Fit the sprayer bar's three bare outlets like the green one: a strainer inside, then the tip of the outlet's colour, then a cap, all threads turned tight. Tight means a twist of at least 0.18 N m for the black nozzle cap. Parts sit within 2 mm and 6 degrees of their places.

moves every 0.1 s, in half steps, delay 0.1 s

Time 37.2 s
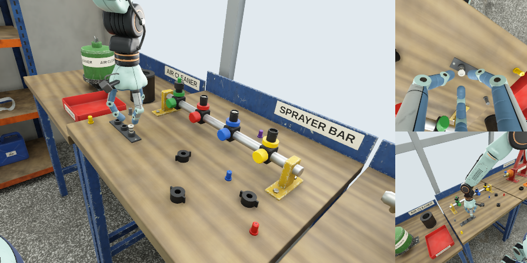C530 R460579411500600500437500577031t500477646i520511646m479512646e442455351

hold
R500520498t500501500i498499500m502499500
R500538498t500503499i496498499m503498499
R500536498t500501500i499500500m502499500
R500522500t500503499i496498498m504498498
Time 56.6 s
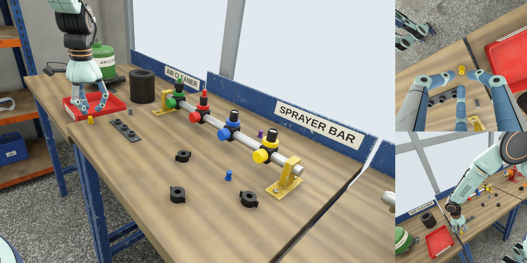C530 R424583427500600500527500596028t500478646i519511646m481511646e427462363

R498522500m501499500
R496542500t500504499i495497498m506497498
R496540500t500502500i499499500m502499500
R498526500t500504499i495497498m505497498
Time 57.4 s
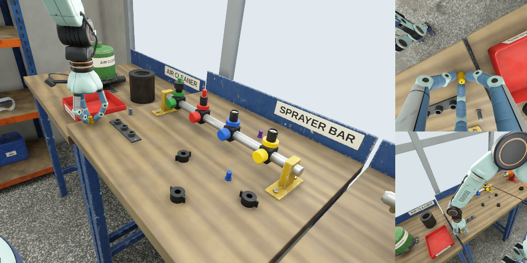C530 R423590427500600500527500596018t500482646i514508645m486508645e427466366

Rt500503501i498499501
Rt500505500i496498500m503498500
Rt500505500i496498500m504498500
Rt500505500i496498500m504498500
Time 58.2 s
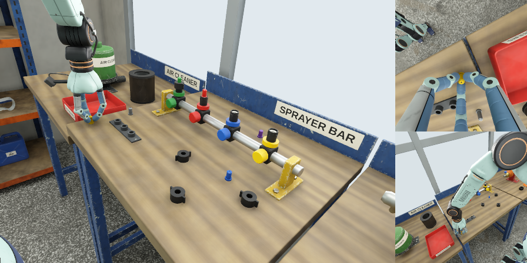C530 R423590427500600500527500596009t500488647i511507647m489506647e427465366

Rt500513493i483490489m517490489
Rm516491489
Rm516491490
hold
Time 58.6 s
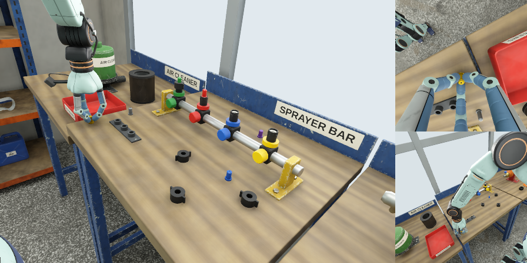C530 R423591427500600500527500596007t500489646i510506646m490505646e427466366

hold
R512482495
R529464488
R556458478
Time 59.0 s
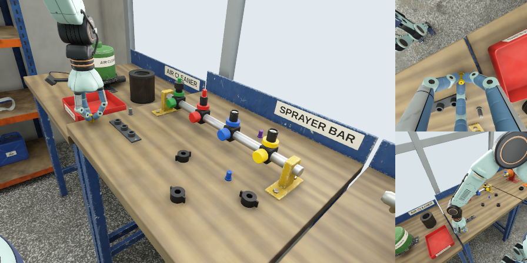C530 R425588427500600500527500596007t500489646i510506646m490505646e427465365

R580460470
R590464467
R594468465
R594470465
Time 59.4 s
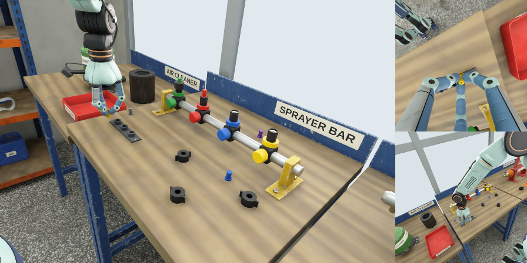C530 R442580420500600501527500596007t500489646i510506646m490505646e434458357

R596470465
R594472465
R593474463
R595474463
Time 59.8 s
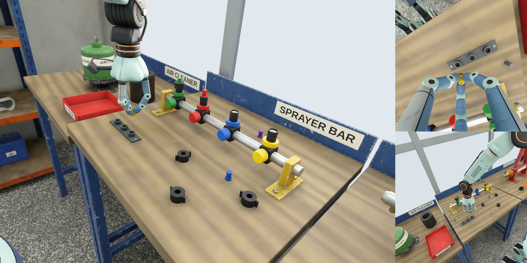C530 R463573412499600501527500596007t500489646i510506646m490505646e442454350

R594474465
R594474467
R596476465
R596478465
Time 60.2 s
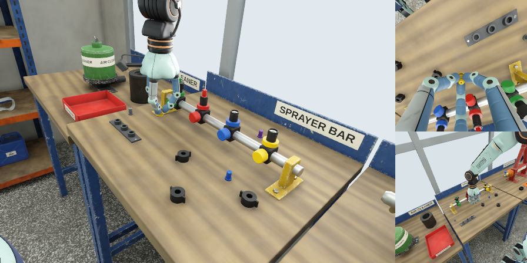C530 R484568404499600501527500596007t500489646i510506646m490505646e448453344

R595478463
R595478463
R594478465
R596478465
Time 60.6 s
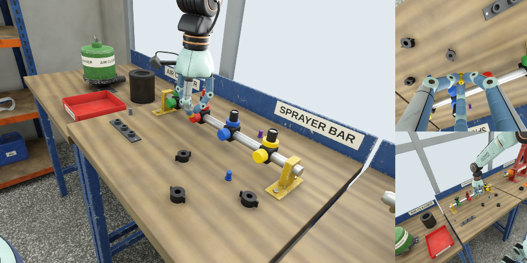C530 R504563396499600500527500596007t500489646i510506646m490505646e455454340

R596478465
R597480463
R597482463
R598484465
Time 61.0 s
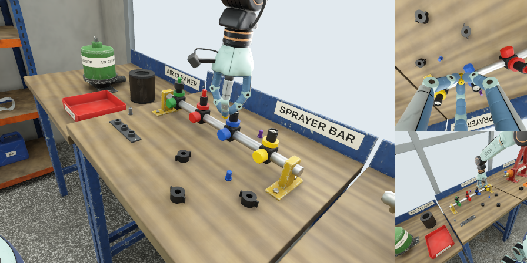C530 R525558388499600500527500596007t500489646i510506646m490505646e464457338

R596486465
R588492467
R576496472
R553504480
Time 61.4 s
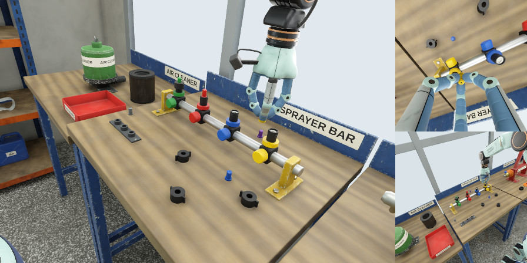C530 R545555380499600500527500596007t500489646i510506646m490505646e474464336

R525510490
R510510497
R502504500
R500502500
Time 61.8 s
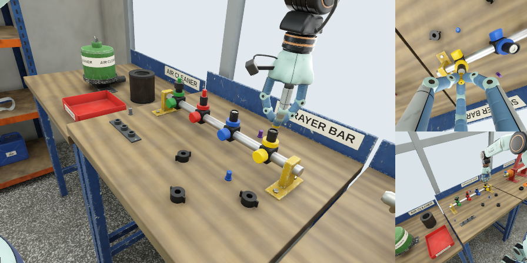C530 R551557378500600500527500596007t500489646i510506646m490505646e479469336

hold
hold
R498504500i483492489m516492490
R496508500
R496510500
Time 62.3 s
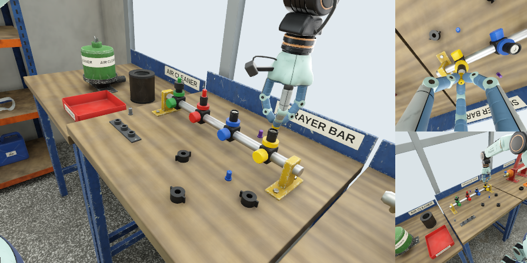C530 R551558378500600500527500596007t500489646i510506646m490505646e479468336

R498510500
R500512500
R500512500
R500512500
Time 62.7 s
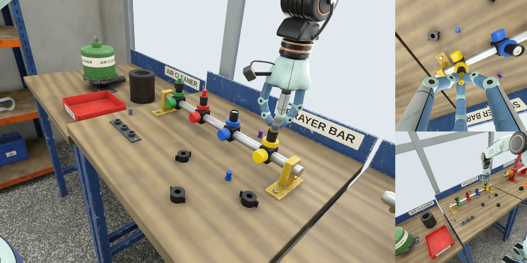C530 R550560378500600500527500596007t500489646i510506646m490505646e479469337

R500510500
R500510500
R500500500
Ri484491490
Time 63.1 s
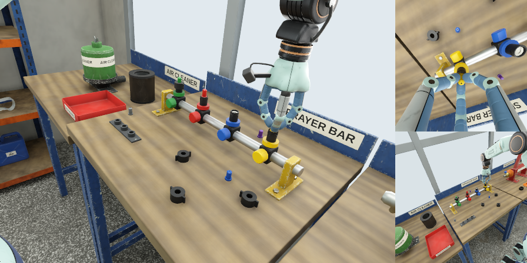C530 R550561378500600500527500596007t500489646i510506645m490506646e479469337

hold
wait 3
Rt500506497i492495496m509496496
Rt500501500i499500500m501500500
Rt500498500i502501500m498501500
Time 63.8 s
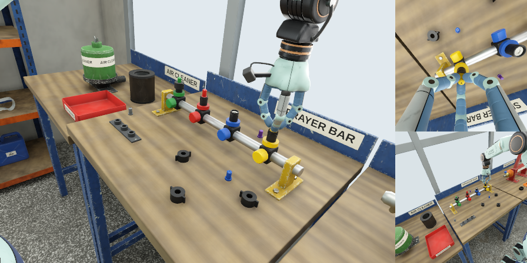C530 R550560378500600500527500596008t500489646i511506646m489506646e479469337

Rt500496500i503502500m497502500
Rt500491500i507504500m493504500
Rt500491500i508504500m492505500
Ri505503500m495503500
hold
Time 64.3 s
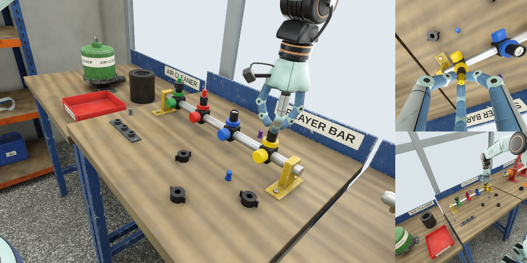C530 R550561378500600500527500596023t500480646i516510646m483510646e479469337

hold
hold
R500486500
R500462500500496500500
R479458492500484500500
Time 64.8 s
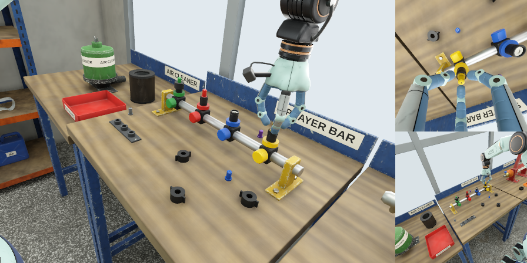C530 R550560378500600500527500596028t500478646i519511646m481511646e479469336

R444472480500464500500
R422502474500448500500
R420536472500444500500
R434566477498444500500
